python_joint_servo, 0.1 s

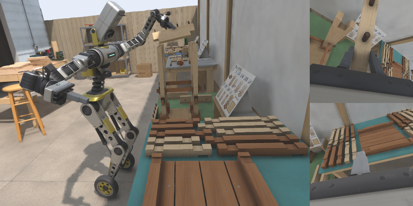R joints -14 79 47 42 -60 72 -69, 383 -741 633, 92 12 -37, 13 -99 2, 0. L joints 118 69 -71 93 -89 85 -128, 496 366 835, 75 -16 -64, 21 -86 47, 38. Torso joints 398. Base. Camera 835 -1320 855, -29 89 -35, 96 28 -8
right.servo_j([-0.244, 1.380, 0.823, 0.735, -1.053, 1.258, -1.199])
right.gripper.move(0.000)
left.servo_j([2.060, 1.209, -1.245, 1.629, -1.553, 1.482, -2.230])
left.gripper.move(0.038)
torso.move(0.398)
base.move(0.000, 0.000, 0.000)

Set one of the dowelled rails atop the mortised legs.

right.servo_j([-0.247, 1.377, 0.828, 0.743, -1.058, 1.256, -1.194])
left.servo_j([2.063, 1.212, -1.241, 1.628, -1.549, 1.484, -2.232])
left.gripper.move(0.028)
base.move(0.000, 0.000, -0.052)
